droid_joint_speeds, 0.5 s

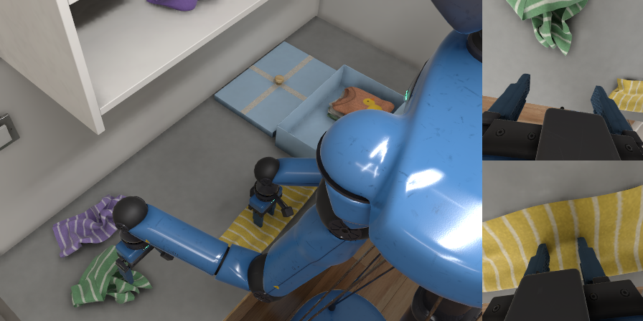R joints -30 5 73 0 -78 30, 401 -28 17, 0 0 -100, 0 -100 0, 44. L joints 18 12 93 0 -104 -18, 487 347 173, 0 0 -100, -1 -100 0, 94. Torso joints 836. Base. Camera -55 649 1333, 39 -48 -79, -77 -64 1

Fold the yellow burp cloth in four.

[0.00, 0.02, -0.07, 0.00, 0.05, 0.00, 0.53, 0.00, 0.01, -0.01, 0.00, 0.00, 0.00, 0.00, 0.000, 0.000, 0.000, 0.000]
